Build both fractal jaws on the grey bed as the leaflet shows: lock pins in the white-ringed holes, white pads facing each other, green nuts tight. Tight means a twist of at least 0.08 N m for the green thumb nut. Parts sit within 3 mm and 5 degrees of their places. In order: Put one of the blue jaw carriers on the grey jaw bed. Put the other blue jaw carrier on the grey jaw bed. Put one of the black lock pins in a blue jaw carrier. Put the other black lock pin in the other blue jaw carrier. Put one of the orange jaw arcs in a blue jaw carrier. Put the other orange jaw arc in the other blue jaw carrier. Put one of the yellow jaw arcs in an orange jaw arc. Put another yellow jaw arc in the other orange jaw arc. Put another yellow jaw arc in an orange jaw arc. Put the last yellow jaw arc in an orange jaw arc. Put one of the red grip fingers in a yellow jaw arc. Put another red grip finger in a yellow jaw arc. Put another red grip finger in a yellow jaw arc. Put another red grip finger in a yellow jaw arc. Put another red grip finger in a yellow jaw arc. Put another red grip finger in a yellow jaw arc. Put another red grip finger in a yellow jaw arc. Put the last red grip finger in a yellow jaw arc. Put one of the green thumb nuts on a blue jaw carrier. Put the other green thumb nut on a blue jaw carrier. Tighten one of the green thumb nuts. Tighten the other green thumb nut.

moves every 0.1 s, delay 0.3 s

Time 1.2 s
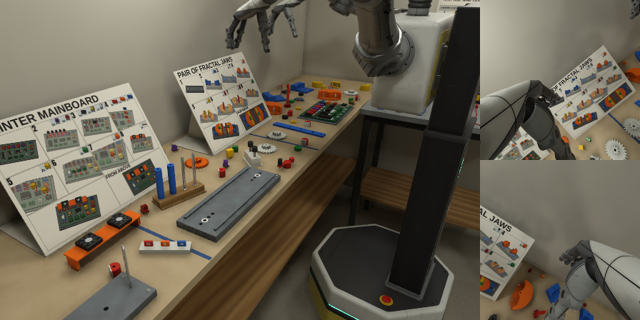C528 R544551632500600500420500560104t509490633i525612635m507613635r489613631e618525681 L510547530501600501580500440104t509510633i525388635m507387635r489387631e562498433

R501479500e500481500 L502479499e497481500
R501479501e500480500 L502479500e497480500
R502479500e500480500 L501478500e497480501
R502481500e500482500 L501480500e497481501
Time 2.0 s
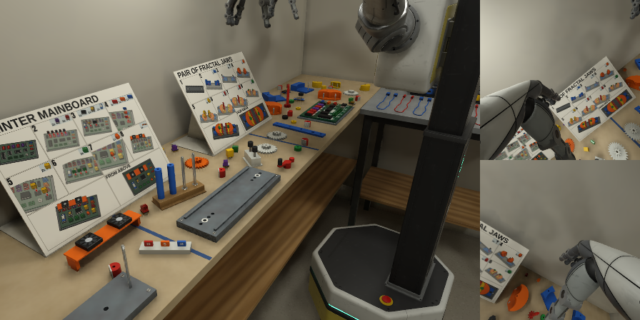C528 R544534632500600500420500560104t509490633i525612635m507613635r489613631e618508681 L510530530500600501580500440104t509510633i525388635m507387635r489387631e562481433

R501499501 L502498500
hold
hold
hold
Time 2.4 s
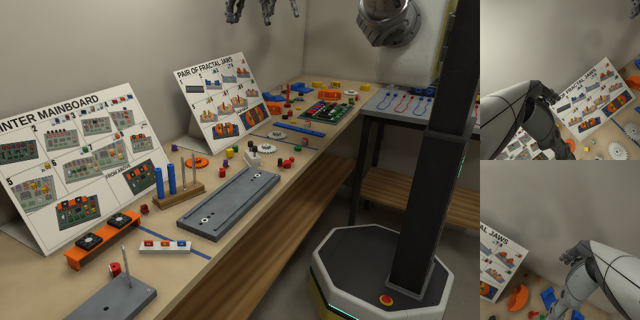C528 R544533632500600500420500560104t509490633i525612635m507613635r489613631e618505681 L510529530501600500580500440104t509510633i525388635m507387635r489387631e562477433

L505499503502499498500
L509500508505498494500
L515500514509497490500e494502501
L519499520513496487500e495501502
L523498524516494483500e494503502
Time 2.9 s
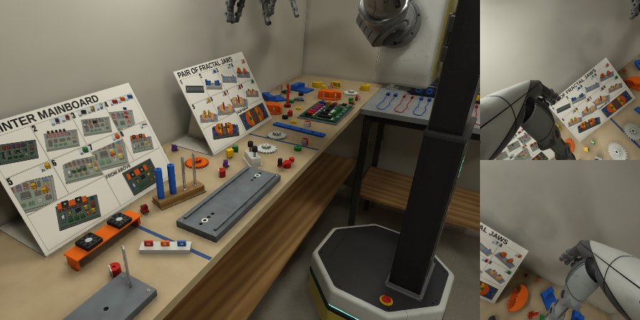C528 R544533632500600500420500560104t509490633i525612635m507613635r489613631e618505681 L511529531501600501580500440104t509510633i525388635m507387635r489387631e562477433

L527495528518491477500e491505502
L527490531521488472500e490505502
L525484534523485468500e489506502
L522479534525482464500e490507502
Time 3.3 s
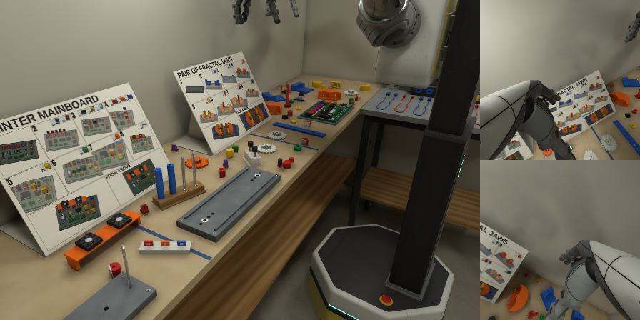C528 R544533632500600500420500560104t509490633i525612635m507613635r489613631e618505681 L518529539519596519583494445104t509510633i525388635m507387635r489387631e560478433

L515474533525479459500e489508501
L504469531525475454500e488508502
L491469528524471450500e487509502
L477473522522468446500e487511502
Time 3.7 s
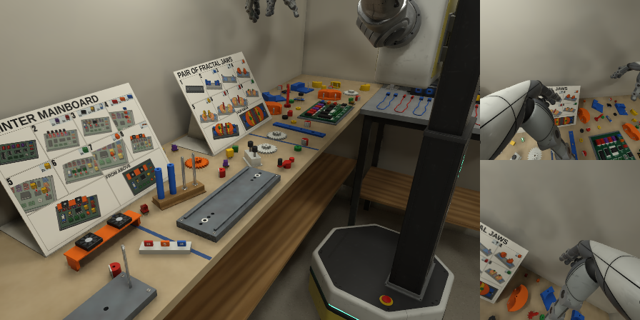C528 R544533632500600500420500560104t509490633i525612635m507613635r489613631e618505681 L530522554549569553586471457104t509510633i525388635m506387635r489387631e557480434

L463481515520466443500e487511501
L451493507518463440500e488511501
L442509498516461438500e488512501
L439528489513459436500e488513501
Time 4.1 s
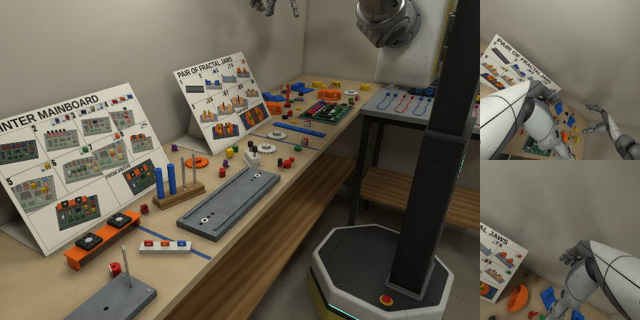C528 R544533632500600500420500560104t509490633i525612635m507613635r489613631e618505681 L528509566552516584569434470104t509510633i525388635m506387635r489387631e553482435

L441548480509458435500e489512501
L449567471506457434500
L463582464503457436500
L481592459500457437500e491512500
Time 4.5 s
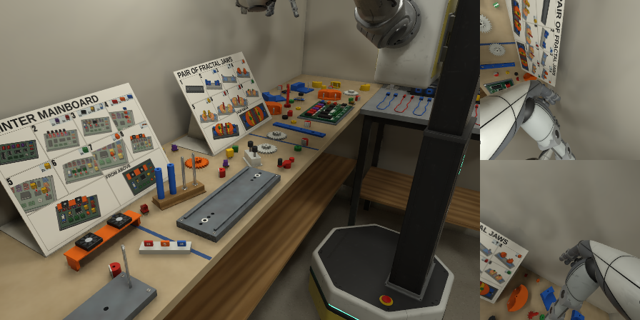C528 R544533632500600500420500560104t509490633i525612635m507613635r489613631e618505681 L500508568484470594500405470104t509510633i525388635m506387635r489387631e548487435

L499592457498458439500e491513499
L510576462498460444500
R502499500 L512550473500462451500
L514530484501465456500
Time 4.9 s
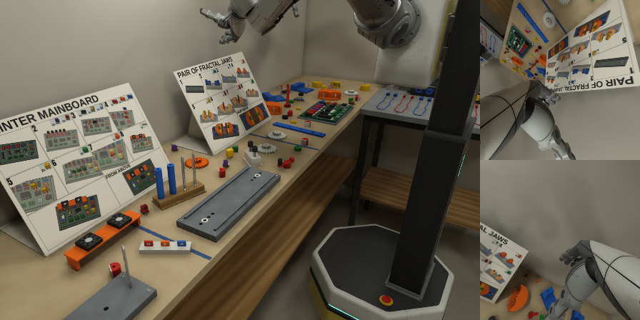C528 R544533632500600500420500560104t509490633i525612635m507613635r489613631e618505681 L480542553422513562446436446104t509510633i525388635m506387635r489387631e545491435

L518519491502469460500
L521513495502472463500
L524509497501476466500
L525505498500480470500
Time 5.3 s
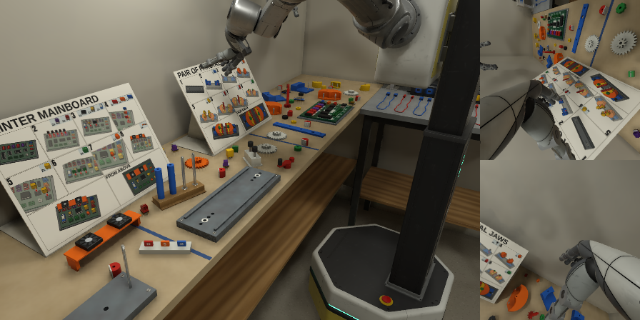C528 R544533632500600500420500560104t509490633i525612635m507613635r489613631e618505681 L484569539432570521451477416104t509510633i525388635m506387635r489387631e542495435

L525502500499483474500e493513501
L523500501499486478500e494514500
L519500501499489481500
L515498501500493486500
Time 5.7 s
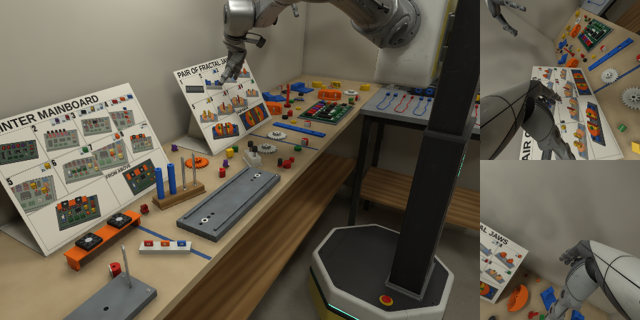C528 R544533632500600500420500560104t509490633i525612635m507613635r489613631e618505681 L494574537469595504478497402104t509510633i525388635m506387635r489387631e540498436

L511498501500496491500
L506498500500498496500
hold
hold
